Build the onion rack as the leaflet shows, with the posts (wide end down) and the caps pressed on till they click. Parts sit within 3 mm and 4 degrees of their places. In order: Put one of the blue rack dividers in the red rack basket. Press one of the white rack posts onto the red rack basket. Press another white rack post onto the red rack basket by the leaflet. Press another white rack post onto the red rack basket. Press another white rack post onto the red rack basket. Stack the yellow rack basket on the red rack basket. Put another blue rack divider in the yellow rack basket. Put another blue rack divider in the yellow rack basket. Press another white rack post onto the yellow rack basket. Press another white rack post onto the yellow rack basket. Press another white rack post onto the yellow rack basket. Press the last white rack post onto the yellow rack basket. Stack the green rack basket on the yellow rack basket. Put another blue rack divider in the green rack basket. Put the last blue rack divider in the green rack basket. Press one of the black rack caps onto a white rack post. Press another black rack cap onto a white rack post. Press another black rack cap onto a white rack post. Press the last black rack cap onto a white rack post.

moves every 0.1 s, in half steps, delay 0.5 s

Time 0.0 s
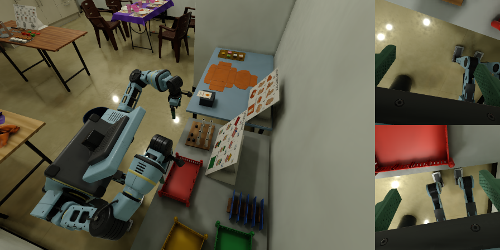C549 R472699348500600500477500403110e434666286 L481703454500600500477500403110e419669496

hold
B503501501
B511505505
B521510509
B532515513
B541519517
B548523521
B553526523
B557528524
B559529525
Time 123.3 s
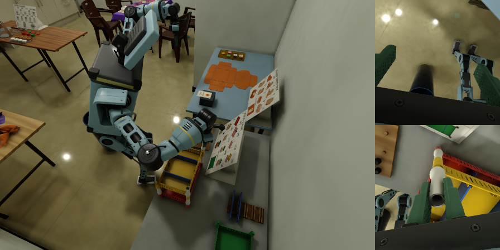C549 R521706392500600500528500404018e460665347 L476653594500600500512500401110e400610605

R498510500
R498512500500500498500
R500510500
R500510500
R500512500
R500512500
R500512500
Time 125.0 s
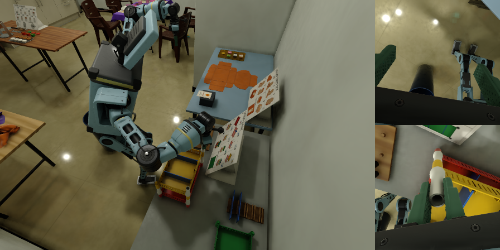C549 R520711392501600500527500404018e459666346 L476653594500600500512500401110e400610605

hold
R500502500500500500516
hold
hold
hold
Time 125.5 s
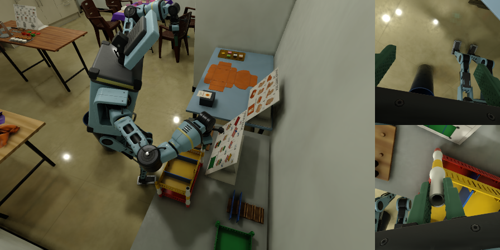C549 R520710392501600500527500404018e459666346 L476653594500600500512500401110e400610605

R500490500
R500464500
R501440508500500500504
R504432527
R507444552
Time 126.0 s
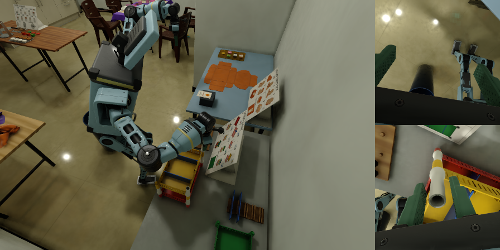C549 R520711392501600500527500404034e459667346 L476653594500600500512500401110e400610605

R509480576
R511518591500500502504
R511540593
R511546591
R509548588
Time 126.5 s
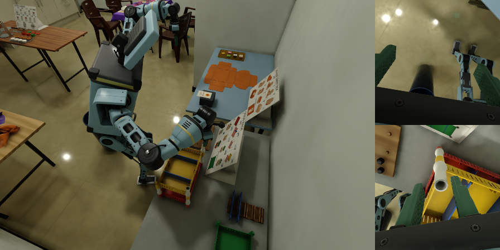C549 R521698396501600500527500404038e464663350 L476653594500600500512500401110e400610605

R509550588
R509550586e536516558
R509552586e532518559
R509550586
R509550586
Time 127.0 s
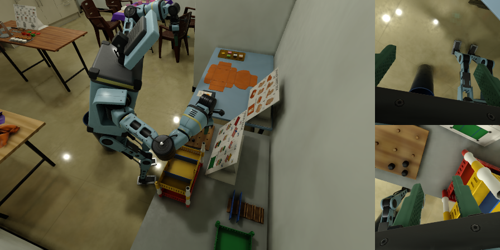C549 R523705419500600500527500404042e476668364 L476653594500600500512500401110e400610605

R509550586
R509550588
R509550586
R509550586
R509552586
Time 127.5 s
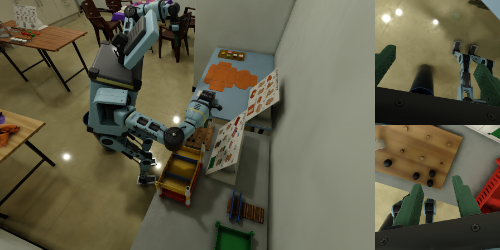C549 R525719443500600500527500404042e484674382 L476653594500600500512500401110e400609605

R509552578500498500500
R508548558
R505540535
R502528516
R501518504
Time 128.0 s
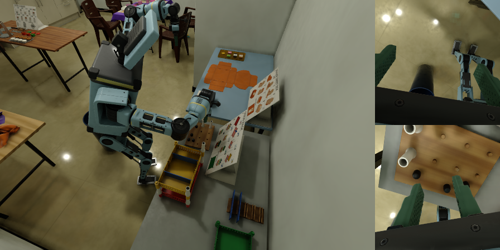C549 R528732467500600500527500404042e488680404 L476653594500600500512500401110e400609605

hold
R500502500
hold
hold
R502518500
